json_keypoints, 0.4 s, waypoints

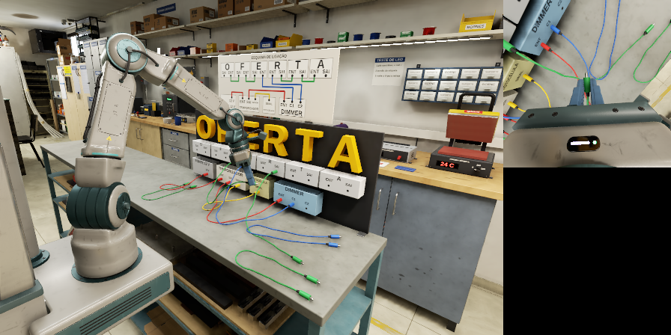R 527 -90 1031, 20 -25 -95, -78 -62 0, 11. Base. Camera -177 -680 1363, 73 61 -29, 65 -76 2
{"arm": {"points": [502.7, -59.7, 1144.9, 539.0, -79.8, 1031.2, 514.3, -99.3, 1031.2]}, "base": [0.0, 0.0, 0.000]}

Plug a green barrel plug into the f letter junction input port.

{"arm": {"points": [486.1, 96.9, 1192.4, 526.1, 82.2, 1079.8, 515.0, 65.6, 1079.8]}, "base": [0.2, 0.0, 0.000]}
